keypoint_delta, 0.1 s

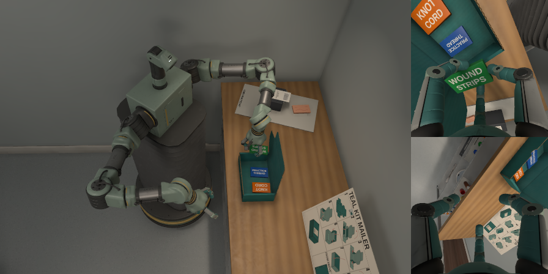R 11 1295 536, 46 88 9, 87 -47 16, 81, tips 0 -49 146, 42 24 147, -42 24 147. L 240 1372 882, 0 100 1, -100 0 10, 43, tips 0 25 144, 29 -13 145, -28 -14 145. Base. Camera 2356, 0 82 57, 100 0 0

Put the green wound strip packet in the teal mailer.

R499500500497501500504497501t500499500i500500500m500501499 L504503420515500493486499504t500495498i478505492m520505493 B500500500
